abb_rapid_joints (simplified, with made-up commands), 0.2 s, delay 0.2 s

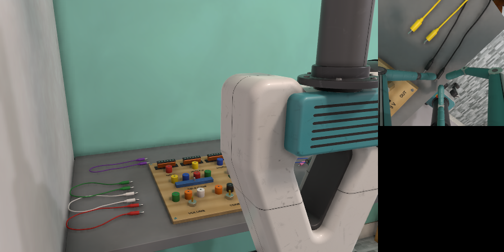R joints 87 88 -103 136 76 -77 -144, 374 -396 7, -1 0 -100, -97 -23 1, 25, tips 0 -19 168, 17 9 167, -16 9 168. Torso joints 335. Base. Camera -292 259 516, 91 -28 -31, -29 -96 -1
MoveAbsJ [86.5,88.2,-103.4,135.6,75.6,-77.3,-144.5], v10, fine, tool0;
g_MoveTo 25.1;
Set_thumb [0.0,-19.0,167.7];
Set_index [16.6,9.4,167.5];
Set_middle [-16.3,9.4,167.7];
Set_torso [334.7];
Set_base [0.0,0.0,0.0];

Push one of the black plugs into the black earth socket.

MoveAbsJ [83.5,87.5,-105.2,134.2,71.8,-73.3,-141.1], v60, fine, tool0;
Set_thumb [0.0,-18.7,167.9];
Set_index [16.2,9.5,168.0];
Set_middle [-17.0,9.2,167.8];
Set_base [0.1,0.0,0.0];
